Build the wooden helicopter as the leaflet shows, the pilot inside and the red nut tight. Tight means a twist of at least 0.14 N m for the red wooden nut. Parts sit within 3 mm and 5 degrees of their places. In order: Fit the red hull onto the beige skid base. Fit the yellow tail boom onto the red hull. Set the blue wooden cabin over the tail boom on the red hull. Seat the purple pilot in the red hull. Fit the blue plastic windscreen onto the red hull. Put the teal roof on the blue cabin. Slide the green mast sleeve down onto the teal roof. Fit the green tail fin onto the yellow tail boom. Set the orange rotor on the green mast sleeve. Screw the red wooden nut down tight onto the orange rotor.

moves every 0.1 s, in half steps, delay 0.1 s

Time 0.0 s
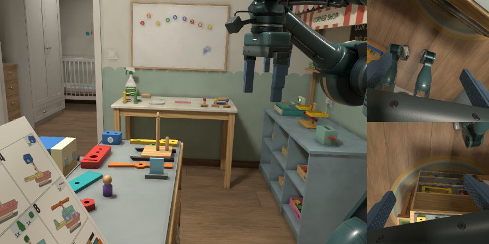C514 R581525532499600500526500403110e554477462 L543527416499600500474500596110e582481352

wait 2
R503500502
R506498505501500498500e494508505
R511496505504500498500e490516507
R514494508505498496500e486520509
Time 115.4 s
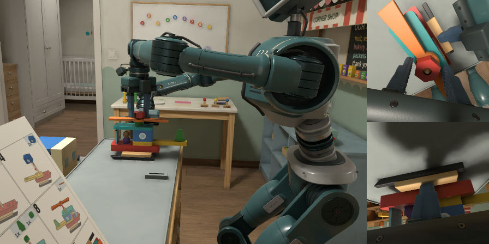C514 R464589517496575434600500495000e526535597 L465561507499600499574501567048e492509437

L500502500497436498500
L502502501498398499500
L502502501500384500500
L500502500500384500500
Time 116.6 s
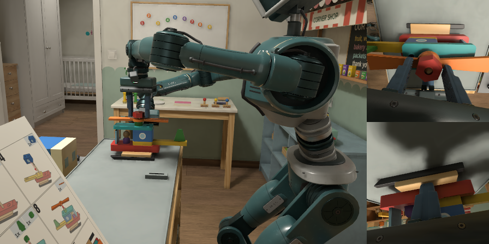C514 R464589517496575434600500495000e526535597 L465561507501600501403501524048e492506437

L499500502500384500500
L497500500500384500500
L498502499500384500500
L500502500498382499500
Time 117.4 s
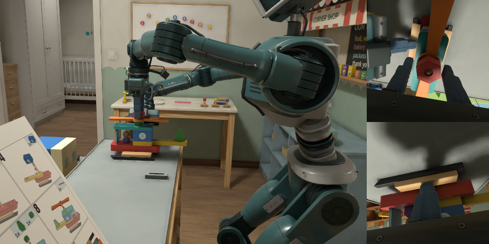C514 R464589517496575434600500495000e526535597 L465561507499600501504501400048e493501437

L498500499498382499500
L499500502498384499500
L499500502500384500500
L500500500500402500460
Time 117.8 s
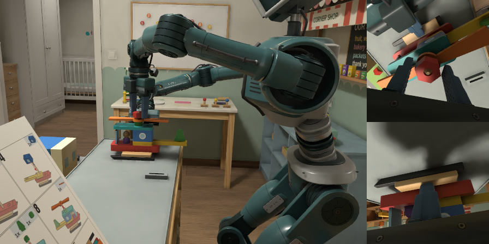C514 R464589517496575434600500495000e526535597 L465561507498600500579501439048e494497438

L500500500500446500460
L498502499500482500460
L498502499500498500463
hold
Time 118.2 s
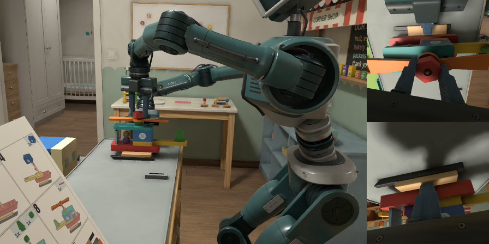C514 R464589517496575434600500495000e526535597 L465561507498600500596502471034e495495439

hold
L500502500498518499500
L500502500498562499500
L500502500500602500500
L500502500501616498500
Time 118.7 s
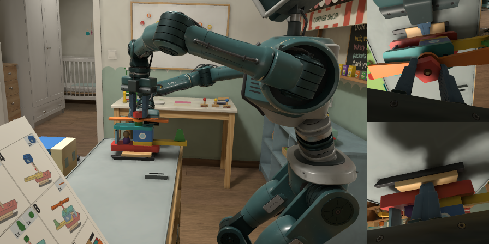C514 R464589517496575434600500495000e526535597 L465561507498600500588501452034e494496438

L500502500501618498500
L499502502501616498500
L499502502501616498500
L499502502503618500500
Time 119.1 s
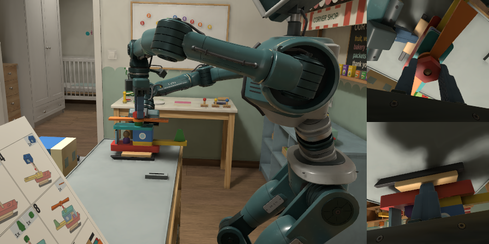C514 R464589517496575434600500495000e526535597 L465561507499600501520501402034e493500437

L499502502503618500500e498508496
L500502503503616500500
L500502503501618498500
L500502503502618497500
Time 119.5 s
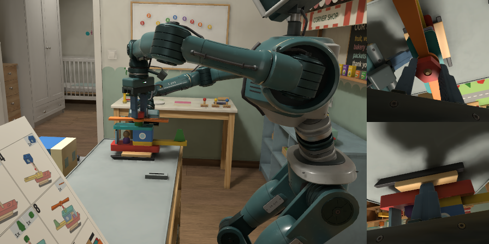C514 R464589517496575434600500495000e526535597 L465561507499600501438500422034e493502437

L500502503502616497500
L500502503502616497500
L502502504502618497500
L502502504502620497500
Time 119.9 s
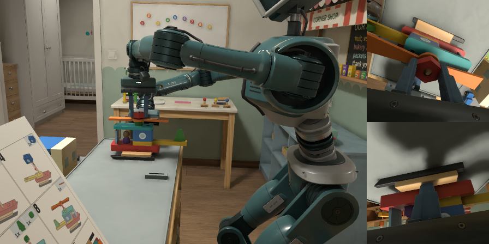C514 R464589517496575434600500495000e526535597 L465561507500600500400500497034e492505437

L503502502502618497500
L503502502502618497500
L503502502501618496500
L503502502501618496500
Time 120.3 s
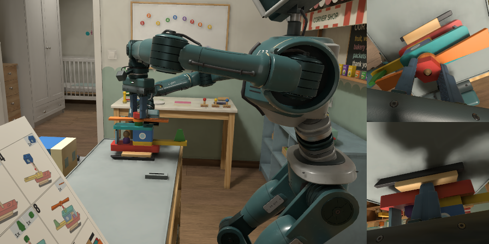C514 R464589517496575434600500495000e526535597 L464561507500600500426500567034e492507437

L503502502500618497500
L504502501500618497500e500500503
L504502501500618497500
L504502501500618497500
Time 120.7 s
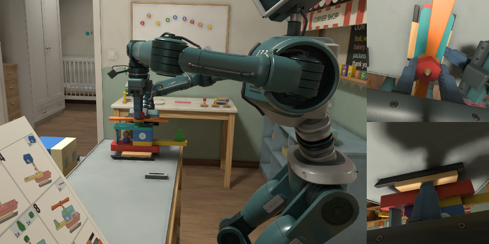C514 R464589517496575434600500495000e526535597 L464561507499600499504501600034e492508437

L504502501500602497500
L503502500500554497500
hold
L503502500498502499500
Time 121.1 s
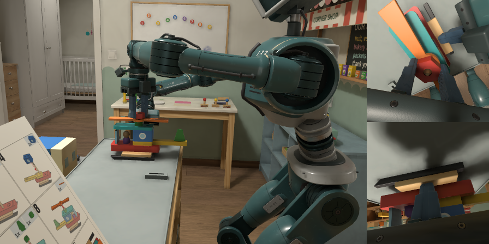C514 R464589517496575434600500495000e526535597 L464561507499600499572501569034e492509437

hold
L503502500498500499514
hold
hold
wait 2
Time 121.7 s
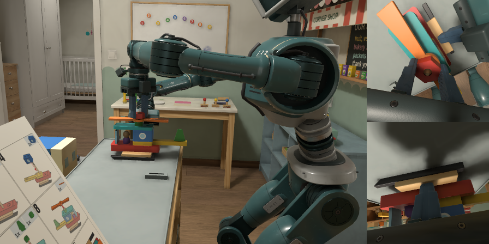C514 R464589517496575434600500495000e526535597 L464561507499600499574501567034e492509437

hold
hold
hold
L498500499500480500500
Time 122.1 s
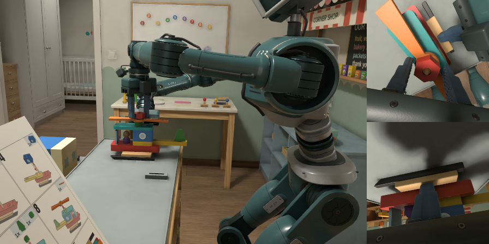C514 R464589517496575434600500495000e526535597 L465562507499600499574502567048e492509437

L500500500500436500500
L500500500498400499500
L500502500498386499500
L500502500500382500500
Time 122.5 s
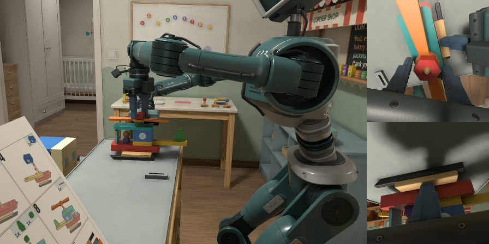C514 R464589517496575434600500495000e526535597 L465561507500600498541501591048e492509438

L499500502500382500500
L497500500500382500500
L499500502500382500500e501488498
L500500500498384499500
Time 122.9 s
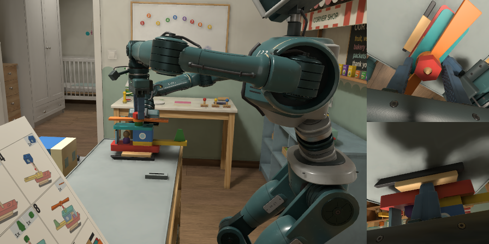C514 R464589517496575434600500495000e526535597 L465561507501600499466501594048e492508437

L500500500498384499500
L499502502499384502500
L500502500499384502500
L498500499500382500500
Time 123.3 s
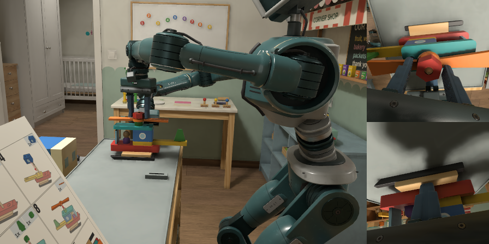C514 R464589517496575434600500495000e526535597 L465562507501600500403501524048e492506437

L497500500500382500500
L499500502498384499500
L500500500498384499500e503482502
L498500499500384500500
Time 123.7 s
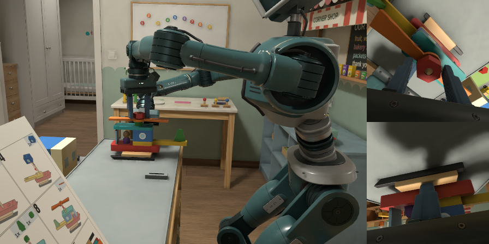C514 R464589517496575434600500495000e526535597 L465562507501600501420501441048e492504437

L499502502499384502500
L499502502498384499500
L499500502498382499500
L498500499500382500500
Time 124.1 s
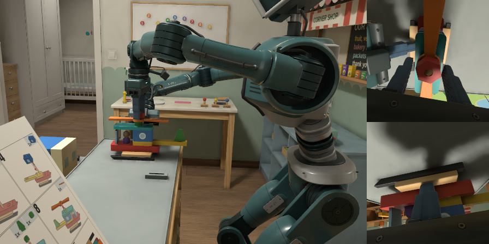C514 R464589517496575434600500495000e526535597 L465562508499600501493501400048e493501437

L498500499499384502500
L498500499498384499500
L500500500498384499500
L500500500500402500460
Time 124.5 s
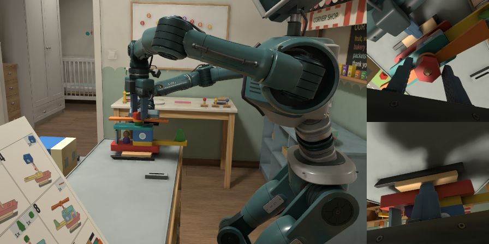C514 R464589517496575434600500495000e526535597 L465562507499600500572501431048e494498438

L500502500500444500460
L497502500500482500460
hold
L500500500500502500460
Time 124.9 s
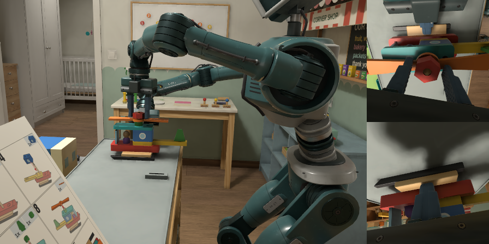C514 R464589517496575434600500495000e526535597 L465562507498600500595501470044e494496438

L500500500500500500465
hold
hold
L500500500500518500500
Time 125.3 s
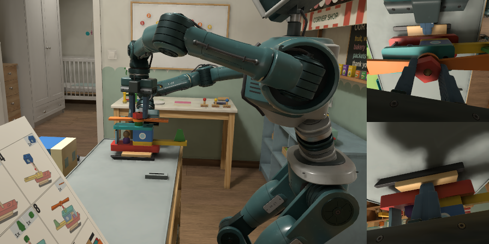C514 R464589517496575434600500495000e526535597 L465562507498600500595501470034e494497439

L500500500500558500500
L500500500500592500500
L500502500500606500500
L500502500501608498500e498508496
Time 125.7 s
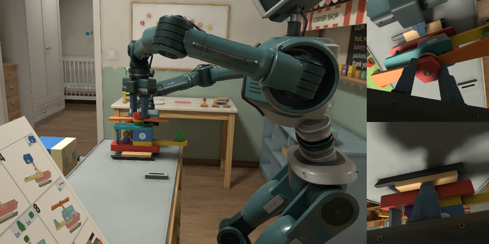C514 R464589517496575434600500495000e526535597 L465562507498600500577501437034e494498438

L499502502501606498500
L499502502500608500500
L499502502503608500500
L499502502503608500500
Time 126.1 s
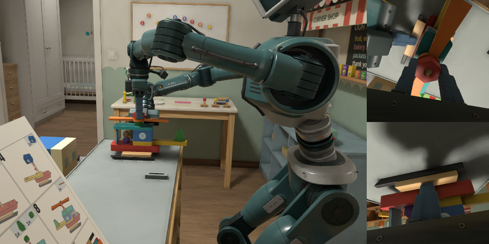C514 R464589517496575434600500495000e526535597 L465562507499600500509500400034e493500437

L499502502503608500500
L500502503501610498500
L500502503503608500500
L500502503502608497500
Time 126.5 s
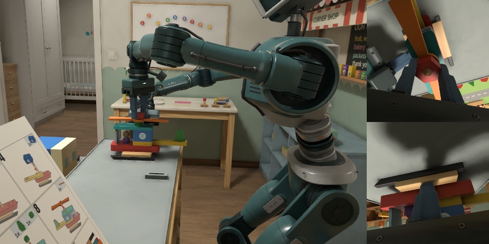C514 R464589517496575434600500495000e526535597 L465562507500600501442500418034e493503437

L500502503502610497500
L502502504502608497500
L502502504502608497500
L502502504502608497500
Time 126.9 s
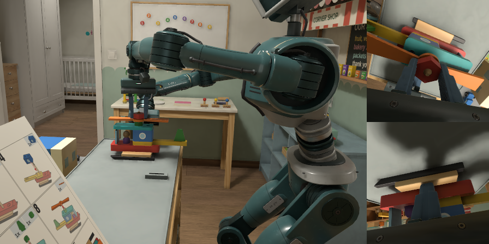C514 R464589517496575434600500495000e526535597 L465562507500600500400500496034e492506437

L503502502502610497500e499504502
L503502502502608497500
L503502502502606497500
L503502502501608496500
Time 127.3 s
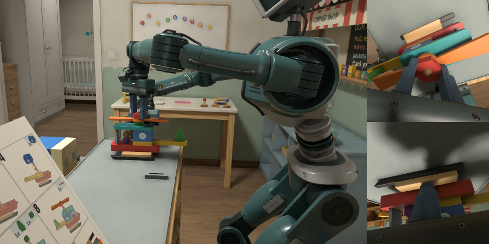C514 R464589517496575434600500495000e526535597 L464562507500600499427500569034e492507437

L503502502501610496500
L504502501501594496500
L504502501500552497500
hold
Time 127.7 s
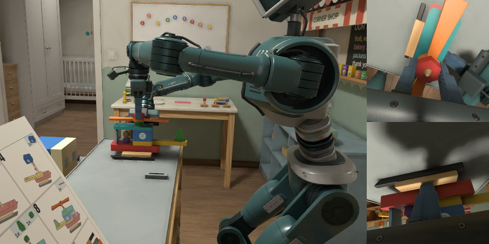C514 R464589517496575434600500495000e526535597 L464562507499600499495501600034e492509437

hold
L504502501500522497500
L504502501500540497500
L504502501500530497500
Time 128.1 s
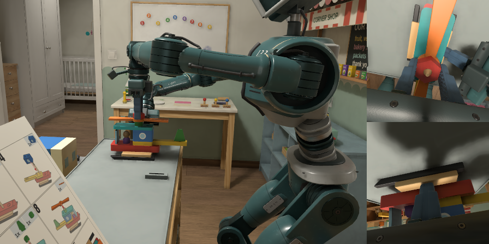C514 R464589517496575434600500495000e526535597 L464562507499600499507501600034e492509437

hold
hold
L500500500500500500500
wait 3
L500500500500500500514
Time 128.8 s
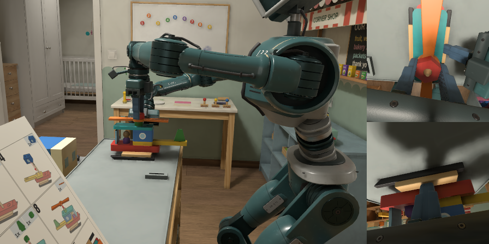C514 R464589517496575434600500495000e526535597 L464562507499600499520501598034e492509437

hold
hold
hold
hold
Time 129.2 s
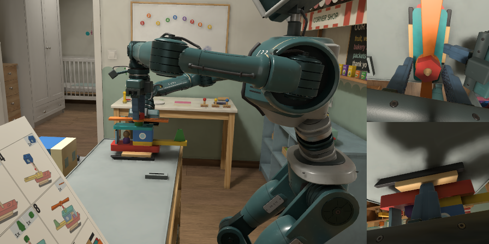C514 R464589517496575434600500495000e526535597 L465562507499600499520501598048e492509437

R499498504 L500488500500500497500
R500484510 L502470501
R501466523 L504452498498502499500
R501454536500500500540 L507442493498502499522
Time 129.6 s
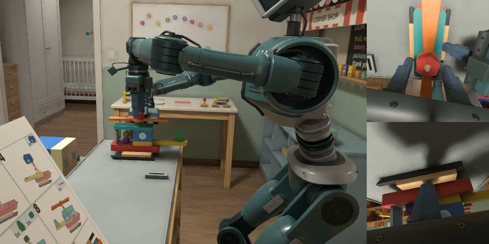C514 R464586518497575434600500495000e526534597 L465558507500600499520501598048e492508437

R502448546501500498540 L516440482500500500500
R503444551501500498540 L526448467
R503442551500500500540 L534462456
R503442551500500500540 L538474451
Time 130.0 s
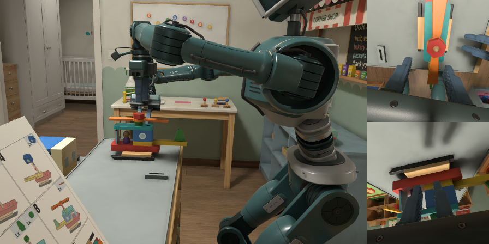C514 R465575528497575434600500495023e530529603 L469546502500600499520501598055e493502433

R502452541500500500532 L533484457
R501466530 L526488467
R500482517 L514494483
L505498494
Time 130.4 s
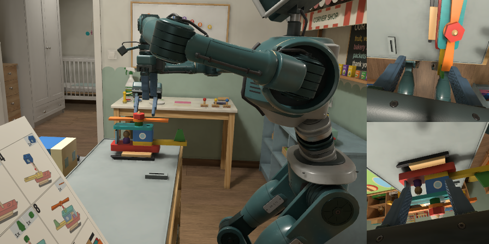C514 R465566536496575434600500495059e534525607 L475542494500600499520501598070e494500423

hold
hold
hold
R500500500
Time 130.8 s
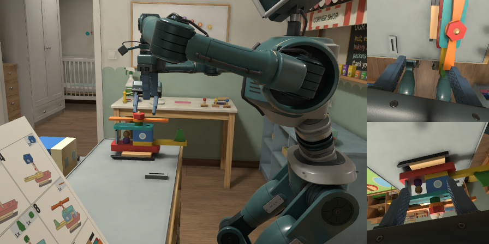C514 R465565537497575434600500495060e534524607 L476542493500600499520501598070e494500422

hold
hold
hold
hold
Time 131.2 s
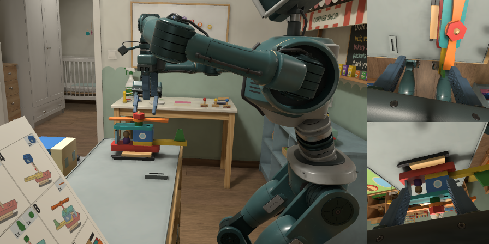C514 R465565537497575434600500495060e534524607 L476542493500600499520501598070e494500422

done
